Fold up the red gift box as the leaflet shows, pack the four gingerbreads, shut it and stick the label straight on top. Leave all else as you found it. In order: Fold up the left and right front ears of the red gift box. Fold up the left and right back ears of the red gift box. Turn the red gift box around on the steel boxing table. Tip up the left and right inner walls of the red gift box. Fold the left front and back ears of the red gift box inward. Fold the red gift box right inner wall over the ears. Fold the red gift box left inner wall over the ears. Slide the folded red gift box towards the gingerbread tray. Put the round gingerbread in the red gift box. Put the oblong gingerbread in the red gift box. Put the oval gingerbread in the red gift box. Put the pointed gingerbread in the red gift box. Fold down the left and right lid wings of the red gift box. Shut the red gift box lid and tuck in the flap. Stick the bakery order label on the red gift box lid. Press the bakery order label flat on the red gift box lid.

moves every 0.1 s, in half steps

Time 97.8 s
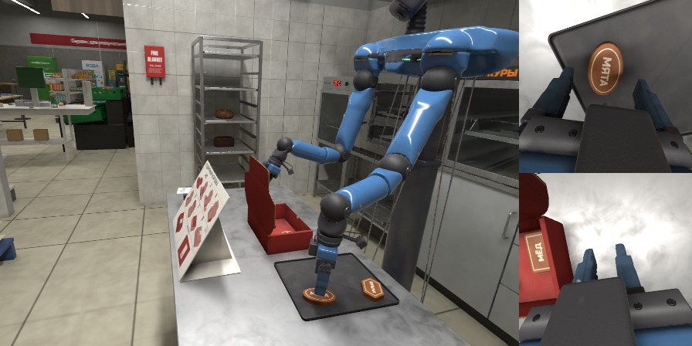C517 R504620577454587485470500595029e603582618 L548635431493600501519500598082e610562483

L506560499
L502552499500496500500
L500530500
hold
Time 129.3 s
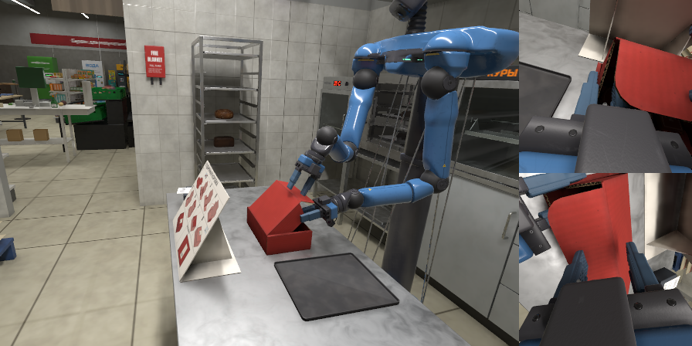C517 R538598518456588486416453473055e602574590 L539615498408519465464494593022e670584526

L504500500502502499500
L526494507507504496500
L547490514513504494500
R500500500 L545494509515504490500
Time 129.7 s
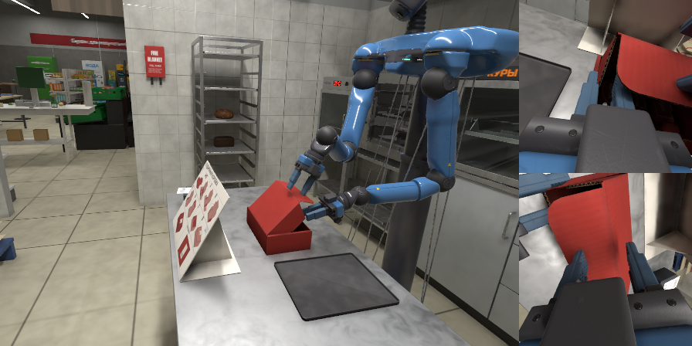C517 R537598518456588486416453473054e602574590 L546614500408525469466489593022e677583526

L527496500513506491500
L517498494514506493500
L516500492514506493497
L513502485516506492500
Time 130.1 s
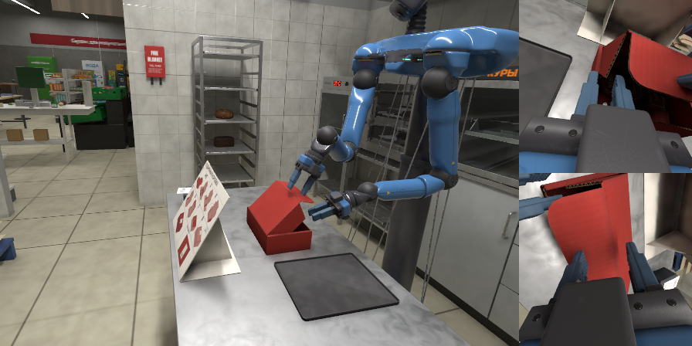C517 R538598518456588486416453473055e602574590 L550613499409533476469481593022e681582530

L507504479516506492500
L503504479516506492500
L492506479519508488490
L477512480524512486500
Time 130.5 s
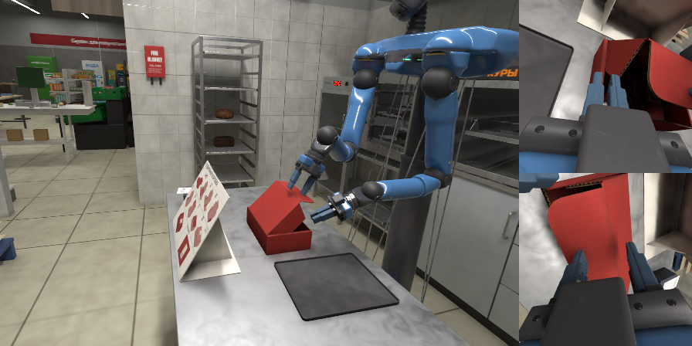C517 R538598518456588485416453473054e602574590 L550615494411543487472470591010e677583533

R500506500 L466516481527512487490
R505516502 L461516484529512486500
R510522502 L460516487530512483500
R510524502 L461514488527510482500
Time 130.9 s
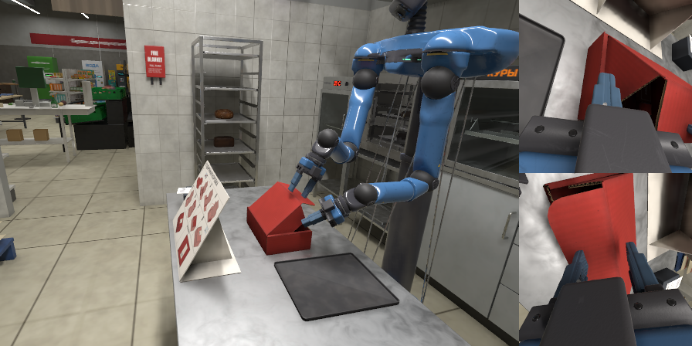C517 R539601518456588486416453473054e603575591 L541618490416554506476453585000e662585528

R508524503 L460518491528510484500
R508526503 L462522495528512484500
R508526503 L469528500524510486500
R505526502 L475536504517506489500
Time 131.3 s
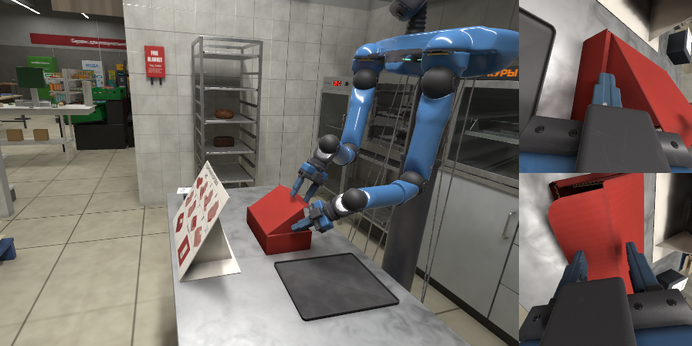C517 R541606519456588486416453473055e605577593 L534624490423560523476440576000e648585520

R505520502 L485538505510504493500
L495534503
L501526502
R497502499 L504526503499500498500
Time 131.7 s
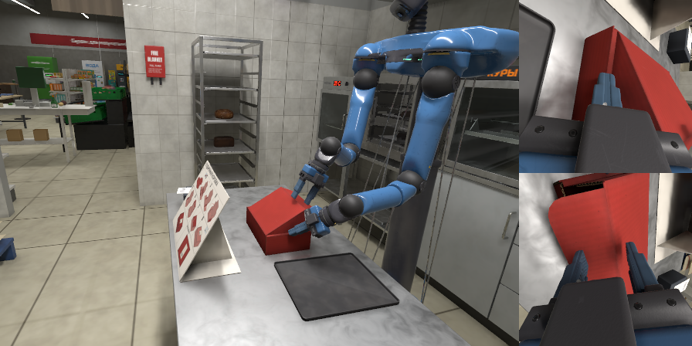C517 R542608519455588485416453473054e606577594 L532627490423559525477438575000e644585517

L502526504
hold
hold
R485516496
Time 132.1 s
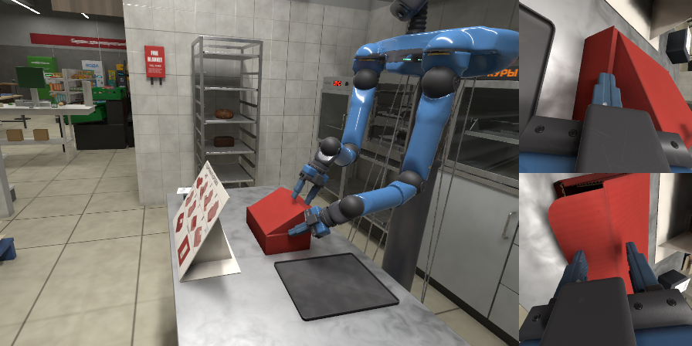C517 R542608519456588485416453473055e606577594 L532627490423558526477437574000e644585517

R476528492
R469534491
R466534490
R466534490
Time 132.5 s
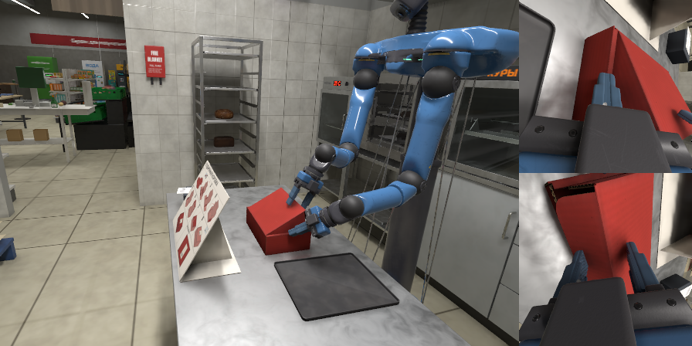C517 R537615518456589486416454473055e604576593 L532627490423558526477437574000e644585517

R469532491
R479536495
R492540497501502502510
R508528503
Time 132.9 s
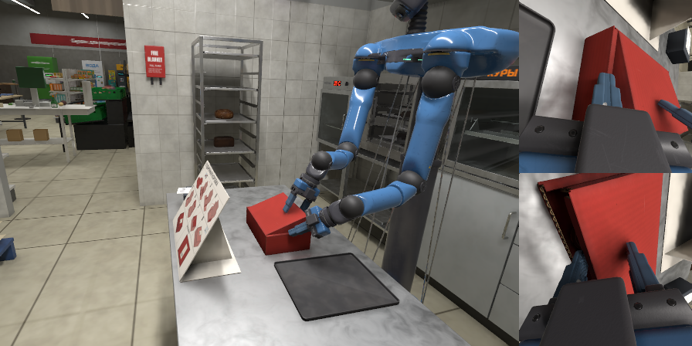C517 R536622517456589486415454474056e603575592 L532627490423558526477437574000e644585517

R519512506499500503524
R521516505
R516526505500500500519
R510532502
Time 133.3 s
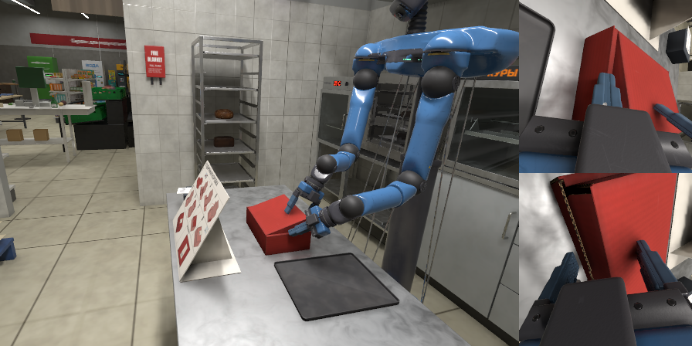C517 R540625519455588486416452474081e606578595 L532627490423558526477437574000e644585517

R507542501
R504544500
R502542499
R500528500
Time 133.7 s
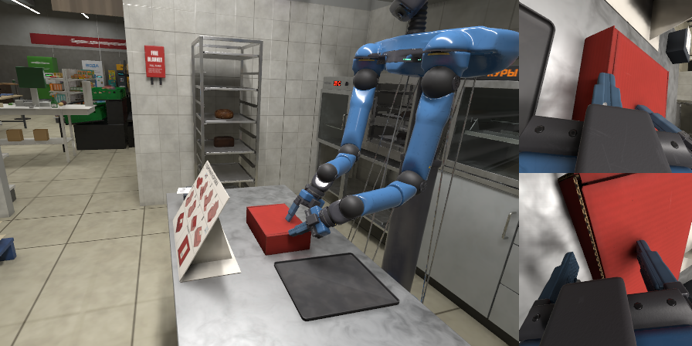C517 R541633519454588486416452474081e607578596 L532627490423558526477437574000e644585517

hold
hold
R500466504 L513482500
R498432514 L528448493496500493500
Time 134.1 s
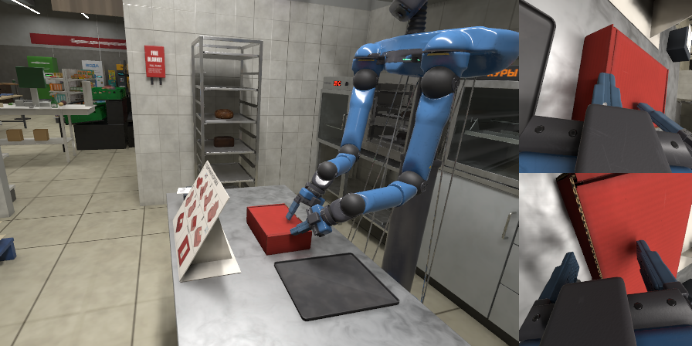C517 R541629520455588486416453474081e608579597 L534624490424560526476438575000e645585518

R486434538 L541442475496494491500
R472456565 L559470462496488482500
R463472579 L565486456495482476500
R460480580 L561492456493478472500
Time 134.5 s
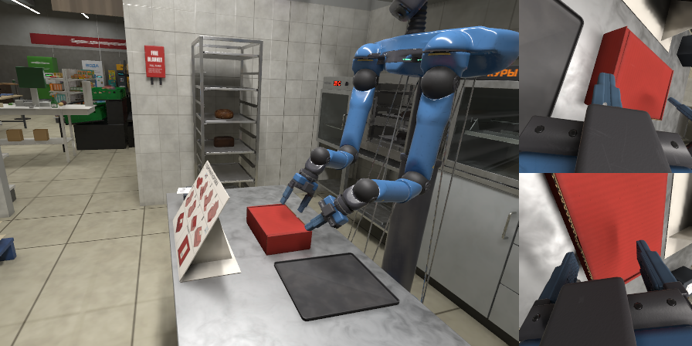C517 R535620534455588486416453474081e608581604 L547618481431571516460445573000e649585520

R457484580 L559496457492478470500
R457486580 L558496455492478470500
R459486579 L558496455492478470500
R460484580 L561496456494478470510
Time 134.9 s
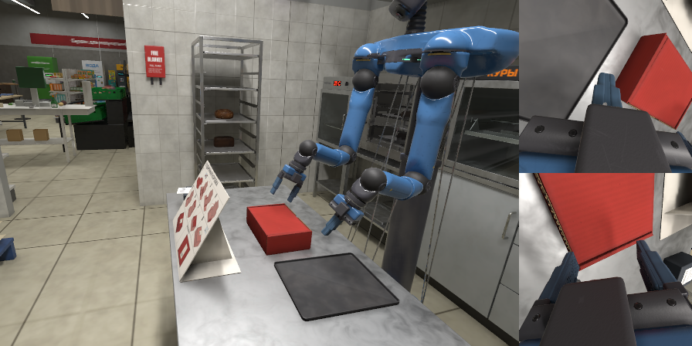C517 R525616551455588485416453474081e609583612 L559617472447585502438460567000e650586521

R460482580 L562494458494478470508
R463484574 L559494457492476470514
R478492545 L559494457492476470500
R492498515 L561494456494478470521
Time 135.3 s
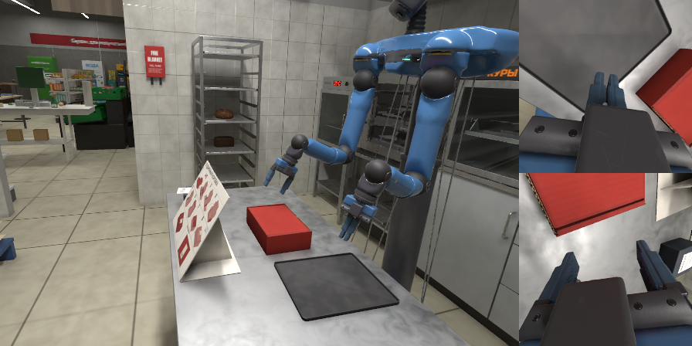C517 R519614564455588485416453474081e609583616 L573616463468594491420478556006e649585519

L560494454494478470500
L560494454492478470516
L561496456492478470500
L561494456494478470507
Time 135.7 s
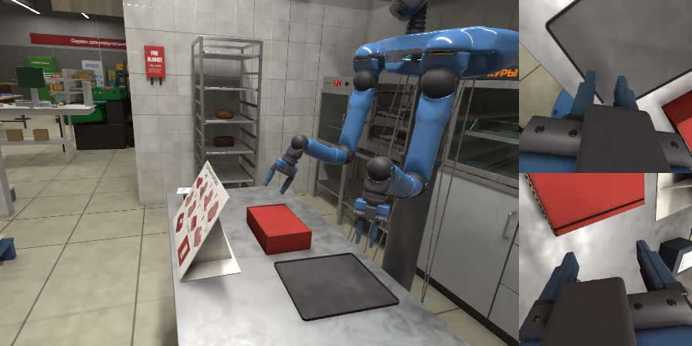C517 R519614564455588486416453474081e608583616 L586615453491598483410499543034e646585515

L559494457494478470500
L559494457491478469508
L564494454488478470500
L566492454485478474508
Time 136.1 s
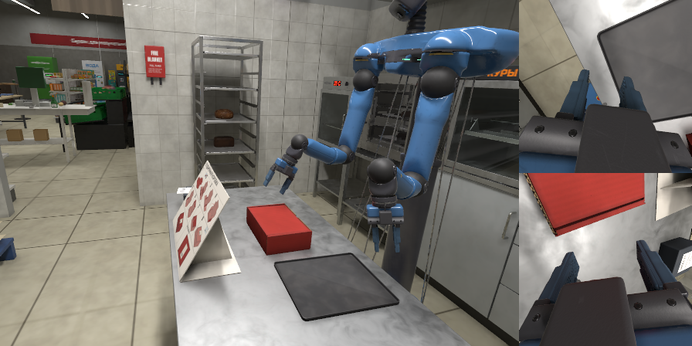C517 R519614564455588486416453474081e608583616 L599614444516596477406522527050e642584511

L566494454483480475500
L566494454484480472504
L564494454486480471500
L564494453488480470500
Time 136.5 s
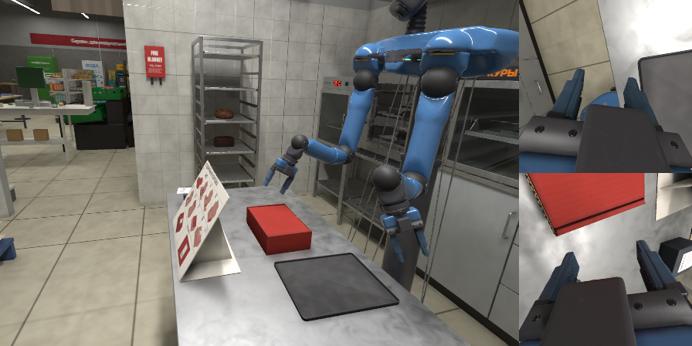C517 R519614564455588486416453474081e608583616 L614613434539587471410543509055e641583509

L562494454489478470500
L561494456489478470500
L561494456492480470500
L559494457495478471500
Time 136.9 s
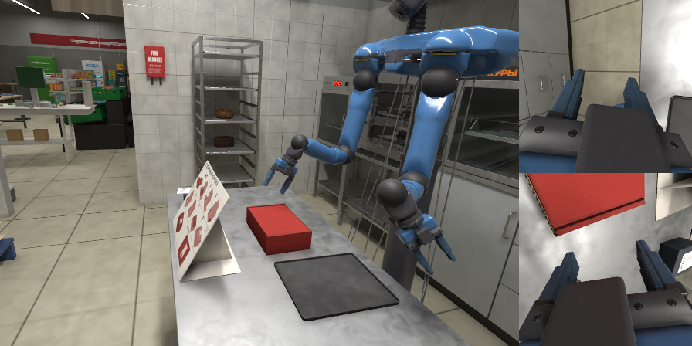C517 R519614564455588486416453474081e608583616 L627611424562574475422562492055e638582503

L557494458495478471500
L557494458495478471500
L556494461496476473500
L556494461498476474500
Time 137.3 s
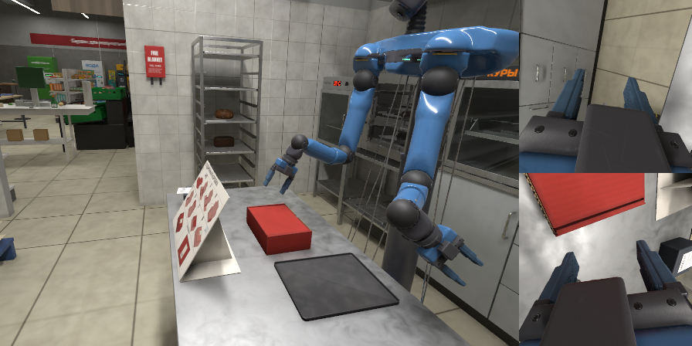C517 R519614564455588486416453474081e609583616 L640610415580558487440577477055e635578493

L563494455503476479500
L564494453505478484500
L541496471503488492500
L513498491
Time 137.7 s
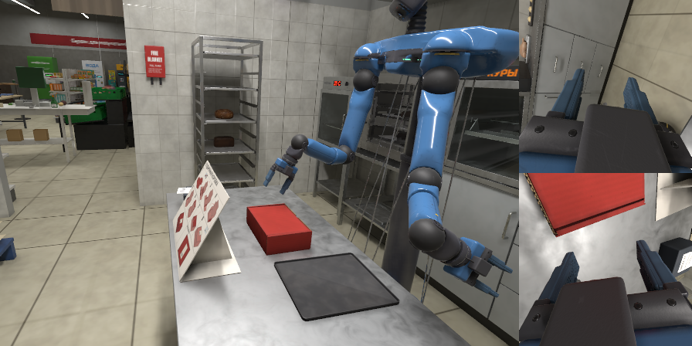C517 R519614564455588486416453474081e609583616 L651610407587550499452583472055e634571480

L501498502501500502500
hold
hold
hold
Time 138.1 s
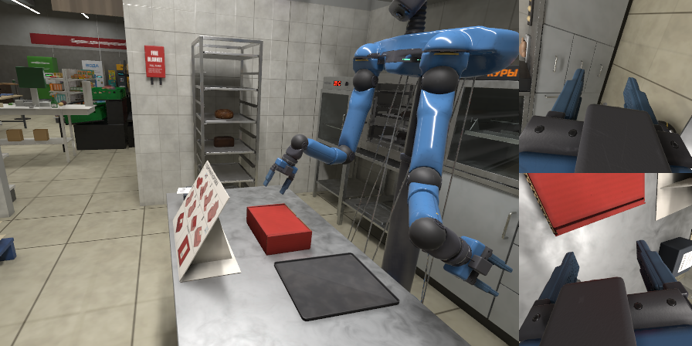C517 R519614564455588486416453474081e609583616 L651609407586551499451583472055e634571480

L499502498
L497502499
hold
hold
